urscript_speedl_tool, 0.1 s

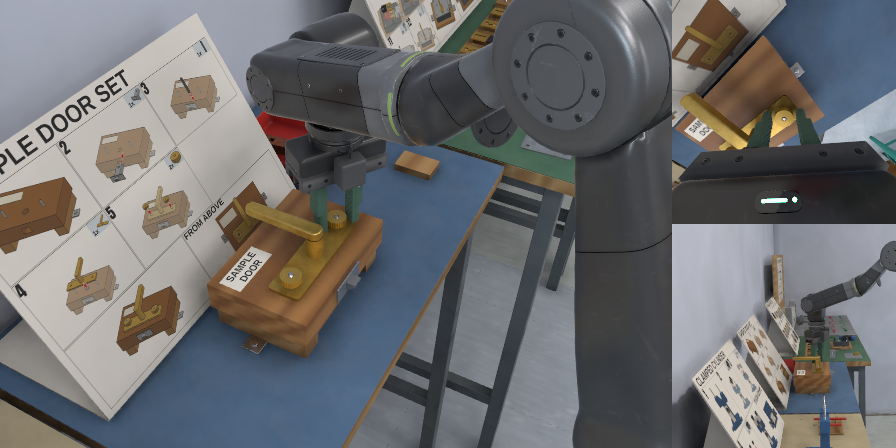R 1 594 661, 0 100 0, 89 0 46, 33. Base. Camera 688, 0 68 74, 100 0 0

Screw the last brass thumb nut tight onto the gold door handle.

speedl(in_tool([0.000, 0.000, 0.000, 0.00, 0.00, 0.00]), a=5)
rq_move(255)
set_base([0.000, 0.000, 0.00])
